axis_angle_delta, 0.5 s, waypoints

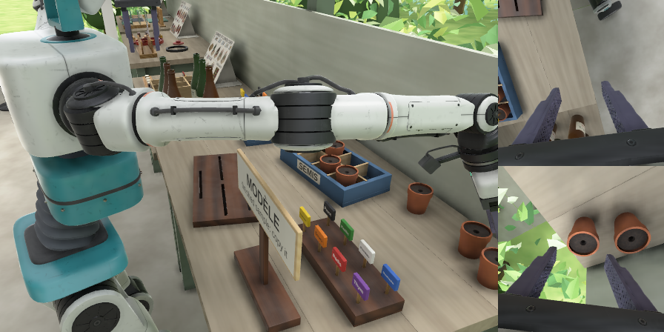R 605 -641 103, 25 -32 -91, 79 61 1, 76. L 340 351 323, 0 -1 -100, -93 37 0, 65. Base. Camera -71 -824 563, 49 73 -49, 82 -57 -2

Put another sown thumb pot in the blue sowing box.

right position: 0.2 0.1 -3.9; rotation: 0.36 0.93 0.02 0.3; gripper: 3.6
left position: 0.0 -0.1 0.0
base: 0.0 0.0 0.0
